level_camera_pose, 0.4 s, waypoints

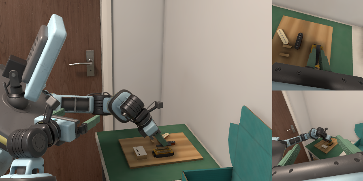R -161 420 920, 43 7 90, 90 -3 -43, 110. L 116 682 1251, 60 79 13, 22 0 -98, 11. Camera 1552, 0 35 94, 100 -1 0
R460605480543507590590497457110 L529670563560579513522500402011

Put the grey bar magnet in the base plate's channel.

L528671563560579515524500403008
